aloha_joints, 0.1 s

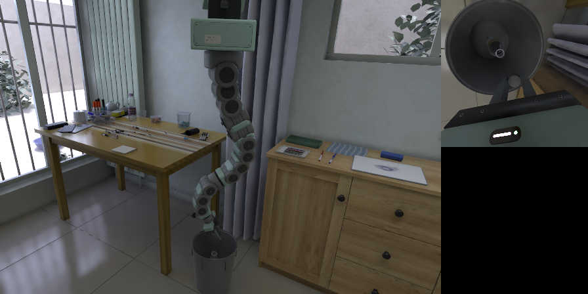R joints -104 -9 7 21 4 -28 -156, 227 -9 350, 26 -39 -88, 95 -7 32, 30. Torso joints 174. Base. Camera -1047 -15 1333, 94 1 -34, 2 -100 4
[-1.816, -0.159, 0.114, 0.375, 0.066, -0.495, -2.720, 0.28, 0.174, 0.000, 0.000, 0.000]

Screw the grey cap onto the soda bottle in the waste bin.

[-1.807, -0.168, 0.122, 0.392, 0.076, -0.509, -2.719, 0.00, 0.150, 0.000, 0.000, 0.000]
